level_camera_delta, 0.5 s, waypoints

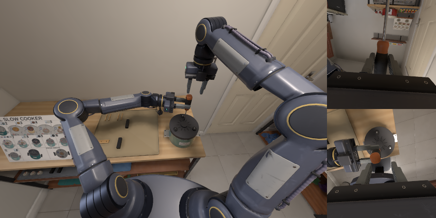R 143 308 395, 0 100 -1, 99 0 -11, 48. L 127 403 405, 99 5 -11, 11 0 99, 32. Base. Camera 1592, 0 74 68, 100 0 0

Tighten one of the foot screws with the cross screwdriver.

R494503507501500500500 L509500497500500500491 B500499500
